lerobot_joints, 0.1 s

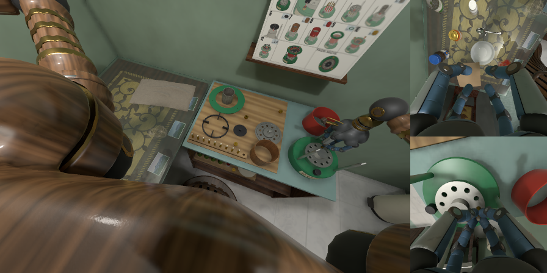R joints 77 79 -100 111 73 -88 89, 575 -475 894, -2 -9 -100, 60 -80 6, 7, tips 0 -13 179, 12 0 179, 0 13 179, -14 0 178. L joints 45 99 72 115 -106 -103 -11, -7 732 1211, 0 0 -100, 88 -47 0, 50, tips 0 35 179, 35 0 178, 0 -35 178, -34 0 178. Torso joints 335. Base. Camera 91 23 1557, 39 16 -91, 37 -93 0
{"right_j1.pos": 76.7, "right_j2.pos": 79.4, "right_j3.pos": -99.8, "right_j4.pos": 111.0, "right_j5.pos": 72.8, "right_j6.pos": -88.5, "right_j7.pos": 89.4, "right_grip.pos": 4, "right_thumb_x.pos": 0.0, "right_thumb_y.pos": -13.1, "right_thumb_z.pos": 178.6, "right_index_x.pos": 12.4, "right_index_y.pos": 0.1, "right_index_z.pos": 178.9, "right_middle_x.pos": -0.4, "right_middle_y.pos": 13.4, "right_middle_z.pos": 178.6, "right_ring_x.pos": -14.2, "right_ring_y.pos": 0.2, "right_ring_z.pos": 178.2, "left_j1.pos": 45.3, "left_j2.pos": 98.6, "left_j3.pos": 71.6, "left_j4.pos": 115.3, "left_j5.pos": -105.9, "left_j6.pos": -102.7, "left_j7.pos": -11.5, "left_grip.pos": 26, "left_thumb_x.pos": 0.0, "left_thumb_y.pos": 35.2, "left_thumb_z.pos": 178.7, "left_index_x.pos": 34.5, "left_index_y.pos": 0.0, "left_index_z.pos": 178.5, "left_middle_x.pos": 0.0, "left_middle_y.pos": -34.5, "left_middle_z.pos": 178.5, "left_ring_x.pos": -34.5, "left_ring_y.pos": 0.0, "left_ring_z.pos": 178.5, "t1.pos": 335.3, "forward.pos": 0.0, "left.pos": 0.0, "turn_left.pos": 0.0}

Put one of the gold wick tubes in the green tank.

{"right_j1.pos": 76.7, "right_j2.pos": 78.8, "right_j3.pos": -100.4, "right_j4.pos": 110.7, "right_j5.pos": 72.0, "right_j6.pos": -88.0, "right_j7.pos": 89.4, "right_grip.pos": 0, "right_thumb_x.pos": 0.0, "right_thumb_y.pos": -6.0, "right_thumb_z.pos": 174.8, "right_index_x.pos": 1.3, "right_index_y.pos": -0.7, "right_index_z.pos": 172.7, "right_middle_x.pos": -0.4, "right_middle_y.pos": 2.4, "right_middle_z.pos": 172.2, "right_ring_x.pos": -2.9, "right_ring_y.pos": 0.1, "right_ring_z.pos": 171.9, "left_j1.pos": 45.3, "left_j2.pos": 98.6, "left_j3.pos": 71.7, "left_j4.pos": 115.3, "left_j5.pos": -105.8, "left_j6.pos": -102.7, "left_j7.pos": -11.5, "left_grip.pos": 26, "left_thumb_x.pos": 0.0, "left_thumb_y.pos": 35.2, "left_thumb_z.pos": 178.7, "left_index_x.pos": 34.9, "left_index_y.pos": 0.0, "left_index_z.pos": 178.6, "left_middle_x.pos": 0.0, "left_middle_y.pos": -34.9, "left_middle_z.pos": 178.6, "left_ring_x.pos": -34.9, "left_ring_y.pos": 0.0, "left_ring_z.pos": 178.6, "t1.pos": 335.4, "forward.pos": 0.0, "left.pos": 0.0, "turn_left.pos": 0.0}
